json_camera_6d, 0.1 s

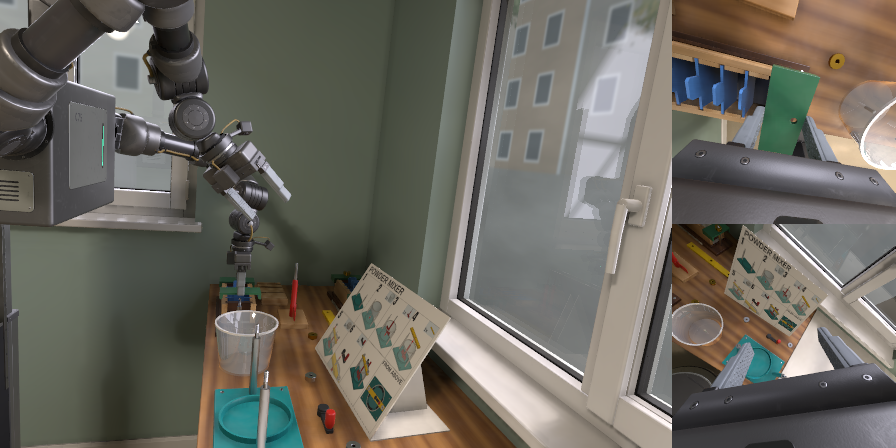R -138 -39 874, 58 71 40, 78 -34 -52, 90. L -293 196 1349, -9 98 16, 25 17 -95, 53. Base. Camera 580, 10 -98 -16
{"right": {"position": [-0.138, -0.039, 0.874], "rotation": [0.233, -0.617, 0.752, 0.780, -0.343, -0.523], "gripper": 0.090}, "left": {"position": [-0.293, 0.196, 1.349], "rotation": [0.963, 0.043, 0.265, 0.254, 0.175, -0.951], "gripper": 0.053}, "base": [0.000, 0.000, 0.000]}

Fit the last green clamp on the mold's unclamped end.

{"right": {"position": [-0.138, -0.039, 0.874], "rotation": [0.233, -0.617, 0.752, 0.780, -0.343, -0.523], "gripper": 0.090}, "left": {"position": [-0.295, 0.200, 1.350], "rotation": [0.963, 0.045, 0.265, 0.253, 0.177, -0.951], "gripper": 0.043}, "base": [0.000, 0.000, 0.000]}
